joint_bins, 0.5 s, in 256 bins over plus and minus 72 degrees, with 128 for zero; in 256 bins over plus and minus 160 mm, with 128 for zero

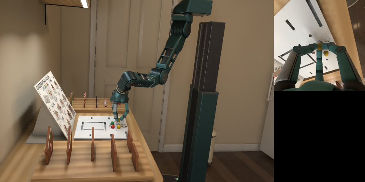R joints -44 29 70 -41 -105 -87, 453 256 59, 1 0 -100, -53 85 -1, 12, tips 0 -14 153, 14 8 153, -11 7 153. Torso joints 788. Base. Camera 535 1540 513, -13 -97 -22, -99 12 7

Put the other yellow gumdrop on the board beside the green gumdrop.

129 128 121 130 133 132 0 128 128 128 128 128 128 128 128 128 128 128 128 128
